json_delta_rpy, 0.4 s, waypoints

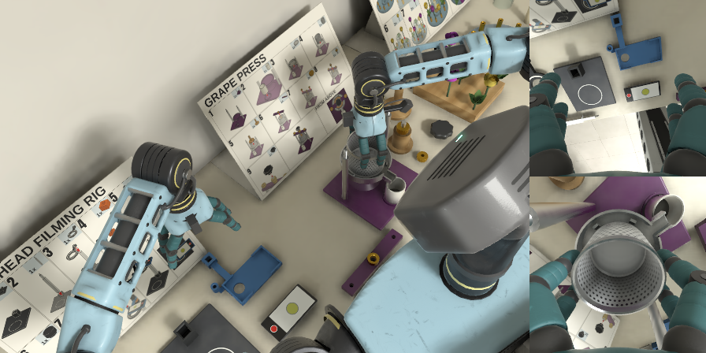R 452 -169 139, 0 -1 -100, -93 38 0, 74, tips 19 -44 131, 19 46 131, -19 46 131, -19 -44 131. L 401 255 253, 0 0 -100, 0 -100 0, 112, tips 19 66 131, 19 -66 131, -19 -66 131, -19 66 131. Base. Camera -52 271 1014, 53 -20 -82, -51 -85 -13

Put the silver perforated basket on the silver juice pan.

{"right": {"position": {"x": 0.0, "y": -0.1, "z": 0.2}, "rotation": {"roll": -0.1, "pitch": 0.0, "yaw": 0.0}, "grip": 0.78, "thumb": {"thumb_x": 0.2, "thumb_y": -8.4, "thumb_z": 0.0}, "index": {"index_x": 0.0, "index_y": 7.8, "index_z": -0.1}, "middle": {"middle_x": 0.0, "middle_y": 7.8, "middle_z": -0.1}, "ring": {"ring_x": 0.0, "ring_y": -8.5, "ring_z": -0.1}}, "left": {"position": {"x": 0.1, "y": -0.2, "z": 0.1}}, "base": {"forward": 0.1, "left": 0.0, "turn_left": 0.0}}
